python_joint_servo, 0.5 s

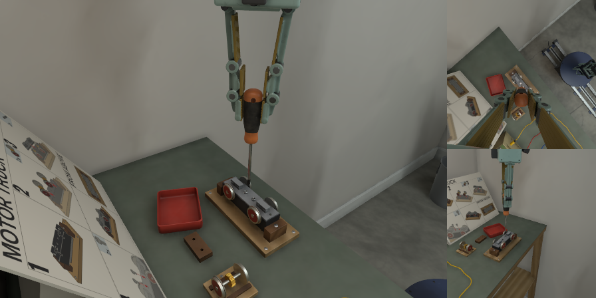R joints 36 34 102 1 44 -79, 651 -443 250, 0 1 -100, -68 74 0, 32. Torso joints 217. Camera 976 -64 477, -48 -69 -54, -82 57 0
arm.servo_j([0.622, 0.600, 1.777, 0.010, 0.764, -1.373])
arm.gripper.move(0.032)
torso.move(0.217)

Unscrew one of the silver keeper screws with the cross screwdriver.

arm.servo_j([0.633, 0.586, 1.803, 0.003, 0.753, -0.557])
arm.gripper.move(0.022)
